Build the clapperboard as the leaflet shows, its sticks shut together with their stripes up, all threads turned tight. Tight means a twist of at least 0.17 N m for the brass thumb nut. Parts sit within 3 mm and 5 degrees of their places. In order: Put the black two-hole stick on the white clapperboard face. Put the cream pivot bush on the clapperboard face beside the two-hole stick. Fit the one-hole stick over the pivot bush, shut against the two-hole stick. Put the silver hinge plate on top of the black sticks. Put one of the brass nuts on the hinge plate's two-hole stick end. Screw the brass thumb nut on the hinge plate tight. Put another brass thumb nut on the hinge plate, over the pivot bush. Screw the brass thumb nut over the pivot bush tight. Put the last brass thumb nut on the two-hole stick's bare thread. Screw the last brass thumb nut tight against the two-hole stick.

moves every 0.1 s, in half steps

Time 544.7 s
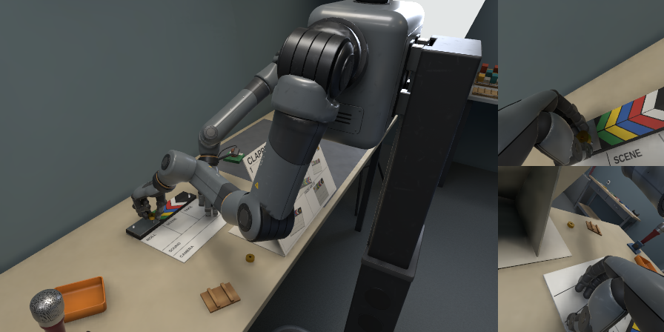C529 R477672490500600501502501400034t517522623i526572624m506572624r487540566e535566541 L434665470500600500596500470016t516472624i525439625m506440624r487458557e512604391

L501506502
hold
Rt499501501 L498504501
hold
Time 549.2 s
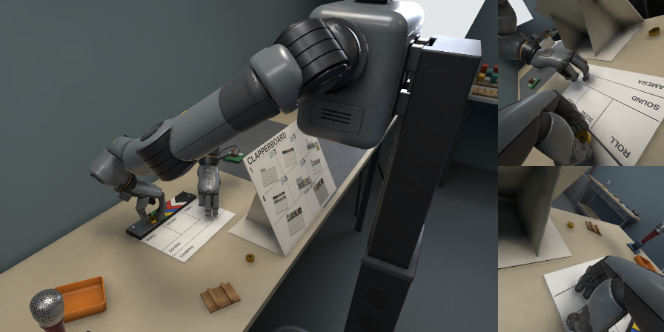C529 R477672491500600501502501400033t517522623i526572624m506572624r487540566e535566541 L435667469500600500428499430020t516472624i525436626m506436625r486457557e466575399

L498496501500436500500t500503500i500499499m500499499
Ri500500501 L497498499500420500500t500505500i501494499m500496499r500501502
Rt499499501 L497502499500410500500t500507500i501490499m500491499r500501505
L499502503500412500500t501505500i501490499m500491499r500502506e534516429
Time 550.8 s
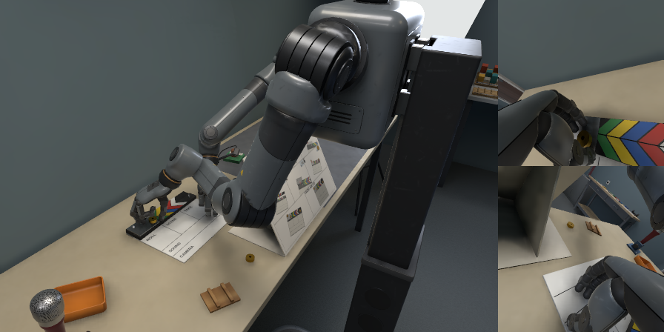C529 R477672490500600500502500400034t517521624i526573625m506572625r487540566e535566541 L434667469501600500596500527034t517479624i526428625m506428624r487460567e504602398

L498502501499458503500
L498500501498482501500
hold
hold
Lt500499499
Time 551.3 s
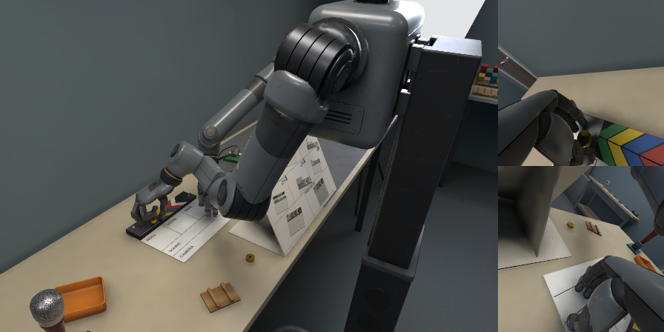C529 R477672490500600500502500400034t517521624i526573625m506572625r487540566e535566541 L434667469500600499592500539034t517479624i526428625m506428624r487460567e501601402

Lt500494499i500505500m500504500e490496495
Ri500498500
Lt500496500i500505500m500504500
L498504501t500497500i500505500m500504500
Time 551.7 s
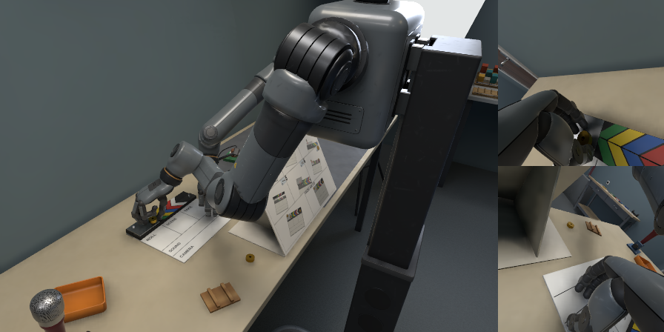C529 R477672490500600500502500400035t517521624i526572625m506572625r487540566e535566541 L434667469500600499592501539026t517474623i525432625m506431624r487460567e500601401

Lt500503500i500505500m500504500
L498502501t500503500i500505500m500504500
Rt500501500 Li500505500m500504500
Ri500498499 Li500505500m500504500
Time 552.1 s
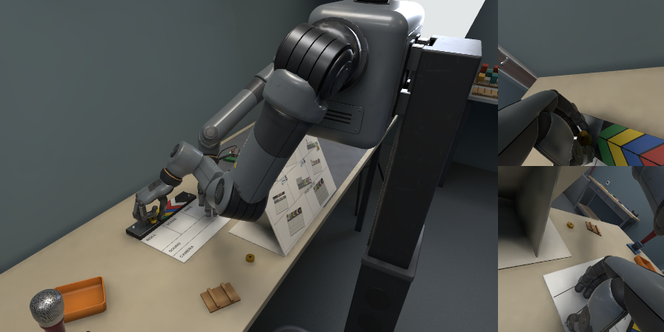C529 R477672490500600500502500400035t517521624i526572625m506572625r487540566e535566541 L434667469500600499592501539023t517476623i525438625m506436624r487460567e500601401

Li500505500m500504500
Rm500499500 Li500500499m500504500
Ri500501500m500499500 Li500499499m500502500
Lt500495500i500504499
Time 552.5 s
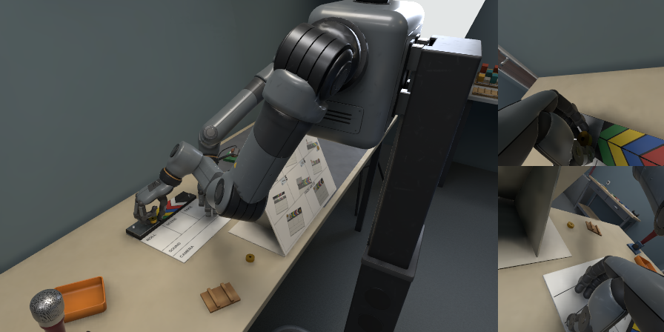C529 R477672490500600500502500400034t517521624i526571624m506572625r487540566e535566541 L434667469500600499592501539021t517477623i525439624m506439625r487460567e500600401

Lt501490498i499507498m500503498r500500497
Lt501484497i499510498m500506497
Lt501486496r500500497
Lt501486496i499511497m500507497r500500497
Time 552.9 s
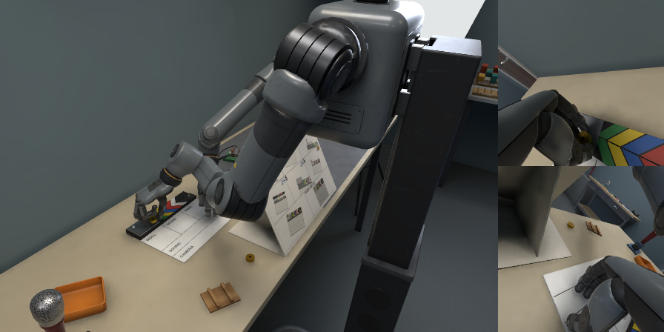C529 R477672490500600500502500400034t517521624i526571624m506573625r487540566e535566541 L434667469500600499592501539016t517472623i525440625m506439624r487460564e500601401

Rt499501500 Lr500500497
hold
Rt499502500 Lr500500497
Rm500498500
L501502502500510500500e493498485
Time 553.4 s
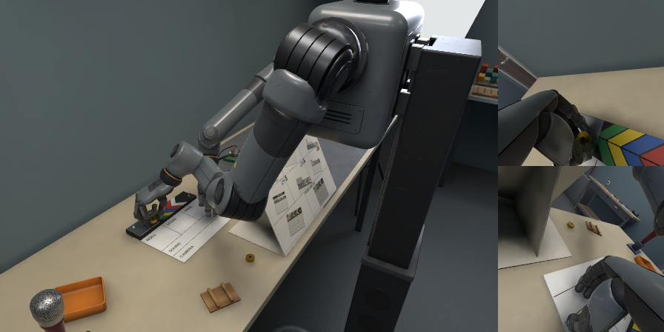C529 R477672490500600500502500400034t517521624i526571624m506573625r487540566e535566541 L434667469500600499592501539016t517473623i525441625m506440624r487460560e500601401

L501502502502522499500r500499498
L501502502501540497500
L501502502499560498500
L501504502499578498500t501487497r500499499
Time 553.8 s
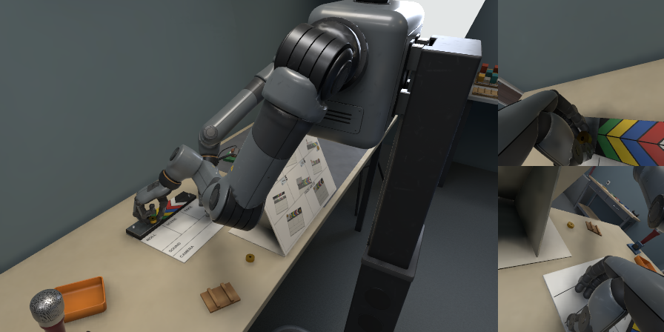C529 R477672490500600500502500400034t517521624i526571624m506572625r487540566e535566541 L434667470500600499599500512016t517472623i525441625m506440624r487459558e497600393

L503504501501594497500e462472413
L502504499501604497500
L503504498501606497500e434440428
L503504498501608497500e410418448
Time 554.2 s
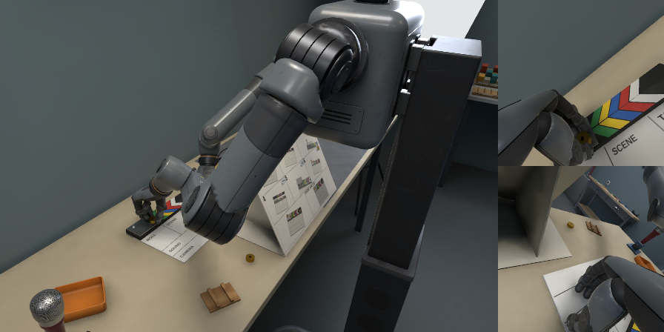C529 R477672490500600500502500400034t517521624i526571624m506572625r487540566e535566541 L434667470499600499582500442016t517472623i525441625m506440624r487458557e487591376

L503504498501606497500
L501504494501586497500e404402501
L498504494501556497500
L498504494501536497500
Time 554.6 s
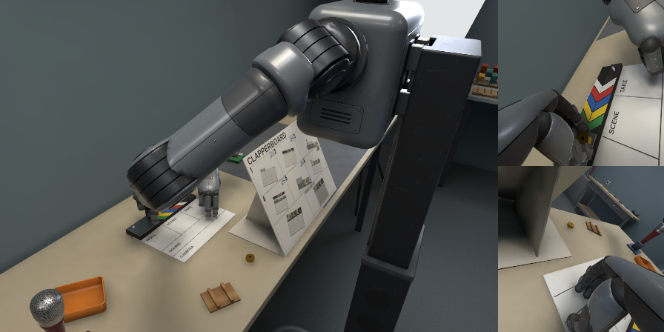C529 R477672490500600500502500400034t517521624i526571624m506572625r487540566e535566541 L435667470499600500533500406016t517472623i525441625m506440624r487458557e468573375

L500504496499530498500
L500504496499528498500
L500504496499530498500
Rm500498499 L503506498498530497500
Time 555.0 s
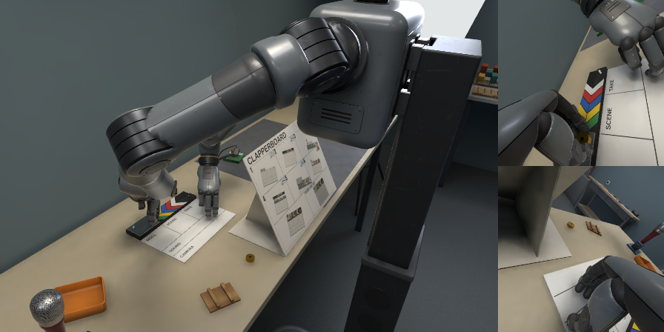C529 R477672490500600500502500400033t517522624i526571624m506572625r487540566e535566541 L435667470500600500511501401016t516472623i525441625m506439624r487458557e459561382

L506508498499528498500
L497504492498524501500e469414619
Rm500501501 L492502491497524499500e488438605
L490502492497524499500e499470574
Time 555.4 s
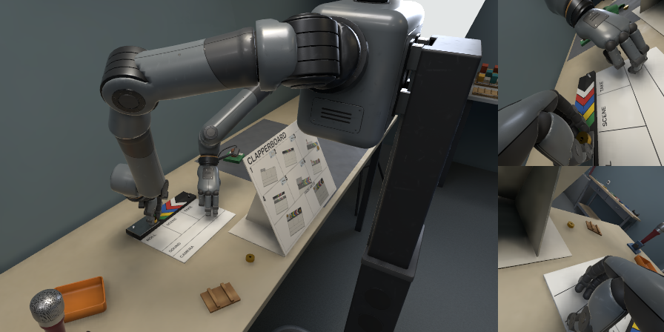C529 R477672491500600501502501400031t517523623i526571624m506570624r487540566e535566541 L435667470500600500491500400016t517473623i525442625m506439624r487458557e452544404

Rt500500501 L493502493497524499500e504488547
Rm500501500 L493502493500524500500e504498533
Rt500499501 L493502493500524500500e504504521
Rm500501500 L494502494498524501500e503508512
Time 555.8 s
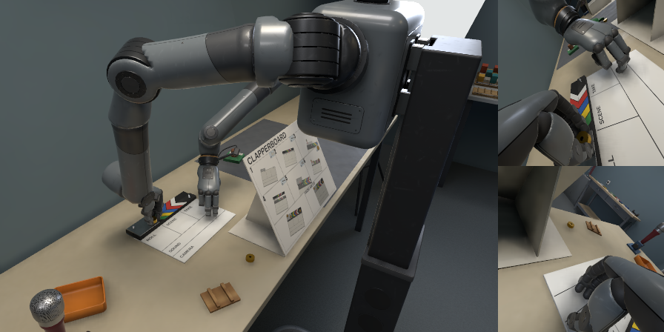C529 R477672491500600501502501400032t517523624i526571624m506572625r487540566e535566541 L435667470500600501474500404016t517472623i525441625m506439624r487458557e453543412

L492502495497528499500e504516507
Rt500499500 L493502497500548500500e509532506
L492502495500572500500
Rt500498500 L491502494499576498500
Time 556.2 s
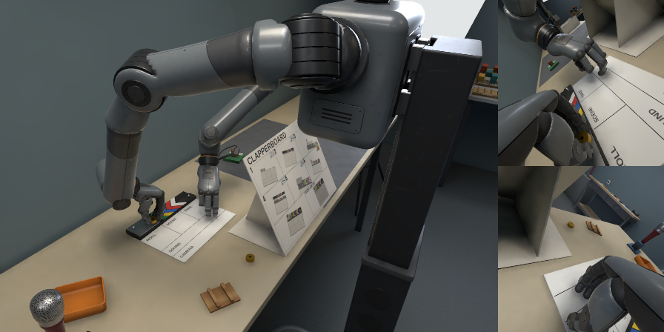C529 R477672490500600501502501400033t517522624i526571624m506572625r487540566e534566541 L435667470500600501441500419016t517472623i525441625m506439624r487458557e455550414

L492502495497564499500i499512496m500507498r500499499
L494502494497542499500
L492502495498520501500
L492502495
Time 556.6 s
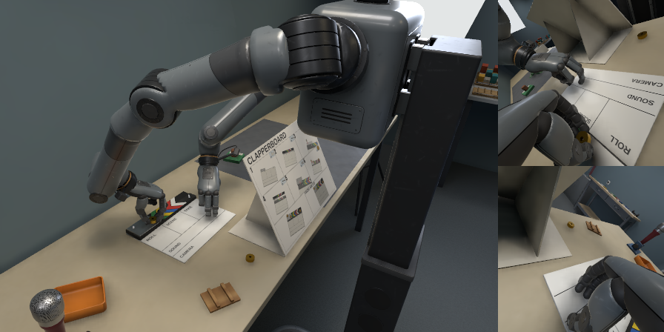C529 R477672490500600501502501400033t517522624i526571624m506572625r487540566e534566541 L435667469500600500419500442015t517472623i525441625m506439625r486457556e459558418

hold
Rt500498500
L493500497500498500500t501494499i500506498m500504499
L496500498500496500500t501500500i500501500m500501500
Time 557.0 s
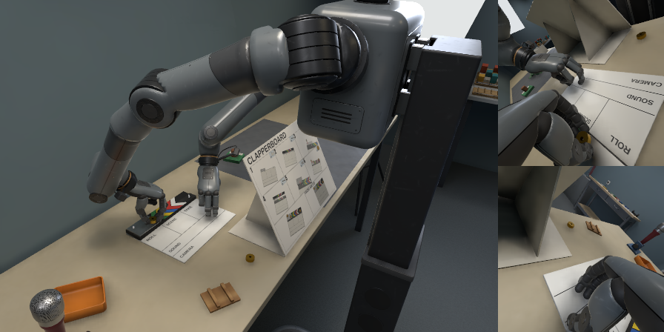C529 R477672490500600500502500400033t517522623i526571624m506572624r487540566e535566541 L436667469500600500419500442016t517472623i525441625m506438625r486457556e459558418

Rt500498501 L496498498498490501500t500501500i500499500m500499500e492494484
L496496498498480501500t500501500i500498500m500498500
L497498499500464500500t500502500i500498500m500498500e483484454
L496498500500446500500t500503500i500497500m500498500e481486432
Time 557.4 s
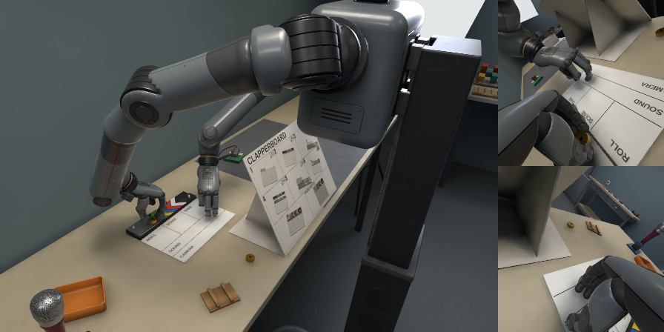C529 R477672490500600501502501400034t517522624i526571624m506572625r487540566e534566541 L436667469500600499432500426021t517474623i525438626m506435626r486457556e457555412

L496498500500426500500t500508500i501489499m500491499r500502504e484486411
L497498502501408502500t500506500m500491498r500503506
L498500504501398502500t500503500i501491499r500502507
L499500506501394502500t500499500i500497500m500499500r500501506
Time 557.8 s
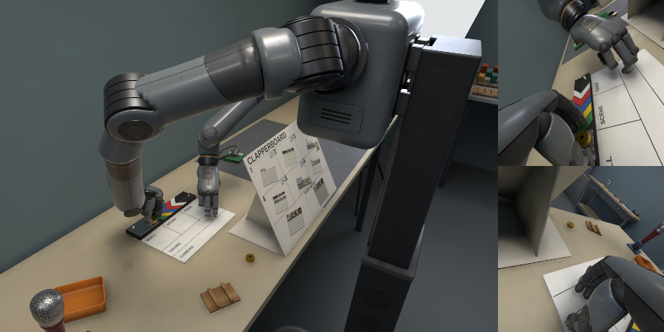C529 R477672490500600501502501400034t517521624i526571624m506572625r487540566e534566541 L435667469500600500495500400036t517480623i526428625m506426624r487460562e455553393

L500502504499396503500r500500505
Rt499499500 L498502501498396501500
L494500499499394503500e561588447
L493500500499392503500
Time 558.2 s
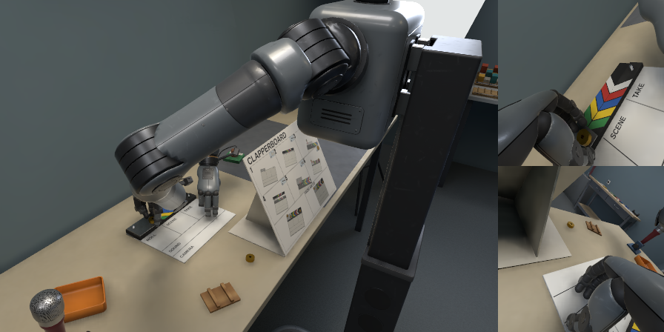C529 R477672490500600501502501400034t517521624i526571624m506572624r487540566e534566541 L435666469500600499567499426034t517478623i526428625m506428625r487460566e465568377

L495502503499394503500
L497504502499396503500e544566536
L497502502499394503500
L498504504499394503500e539556573
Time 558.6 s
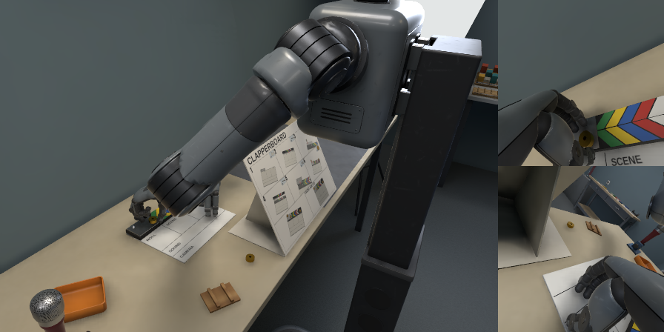C529 R477672490500600501502501400034t517521623i526571624m506572624r487540566e534566541 L434666469500600500600500495034t517478623i526428625m506428625r487460566e474583383

L499506503498408501500
L502504503498430501500
L501504502498456501500
Rt499499501
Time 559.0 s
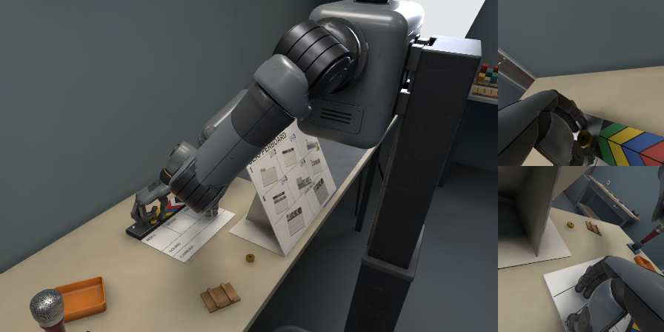C529 R477672490500600500502500400034t517522623i526571624m506572624r487540566e534566541 L434667469500600500592500539034t517478623i526428625m506428625r487460566e480590395

L498502501498496501500
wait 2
Rt499499500
hold
L498502504
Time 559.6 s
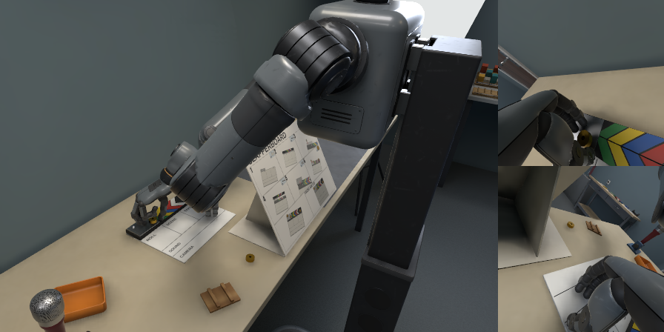C529 R477672490500600501502501400033t517522624i526571624m506572625r487540566e534566541 L434667469500600499592501539034t517478623i526428625m506428625r487460566e480590396

hold
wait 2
Lt500496500i499505500m500505500
hold
Lt500496500i499506500m500505500
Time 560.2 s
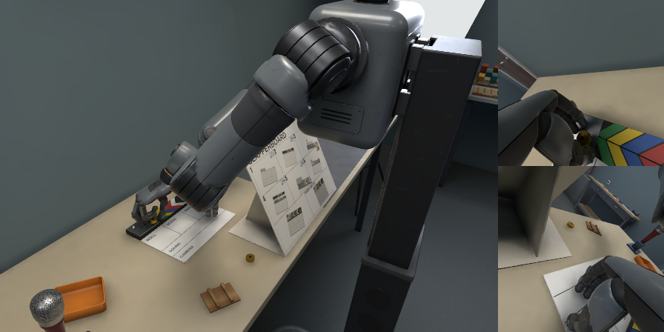C529 R477672490500600501502501400034t517522624i526571624m506572625r487540566e534566541 L434667470500600499592501539028t517476623i526431625m506431625r487460566e480590396

Lt500497500i499506500m500505500
Lt500497500i499506500m500505500
Lt500501500i499506500m500505500
Li499506500m500505500
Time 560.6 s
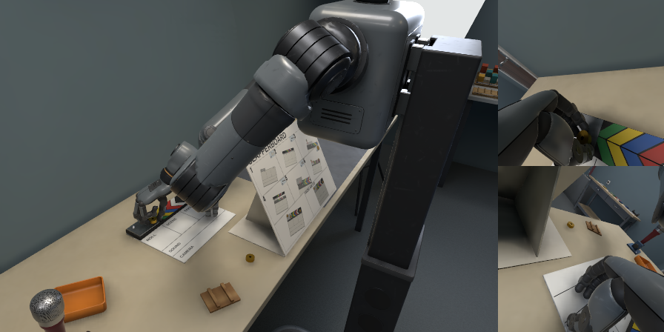C529 R477672490500600501502501400034t517522624i526571624m506572625r487540566e534566541 L434667470500600499592501539020t517474624i525437625m506437625r487460566e480590396

Li500501500m500505500
Lm500505500
Lt500496500i500504499m500501499
Lt501490498i499508498m500503498r500500498
Lt501485496i499510497m500506496r500500497
Lt501489498i499508498m500505498
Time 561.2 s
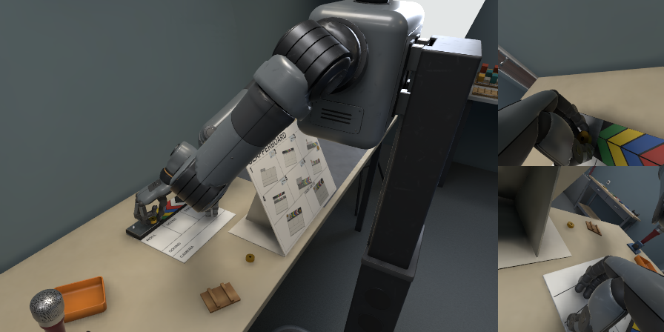C529 R477672490500600501502501400034t517522624i526571624m506572625r487540566e534566541 L434667470500600499592501539017t517473623i525440625m506440624r487460564e480590396

Lm500505498r500500497
L501502502t500490498i499508497r500500497
Lt500489497
L501502502500508500500t501487496i499509496m500506497r500500497
